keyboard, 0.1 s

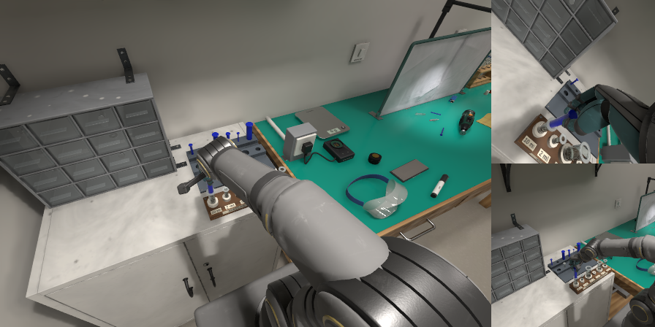R -100 469 394, 1 100 6, -39 -5 92, 7, tips 12 30 104, 20 48 105, 5 50 105. Base. Head -24 46. Camera 602, 0 72 70, 100 0 0

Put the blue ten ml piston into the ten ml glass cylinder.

> f9 k1 x7
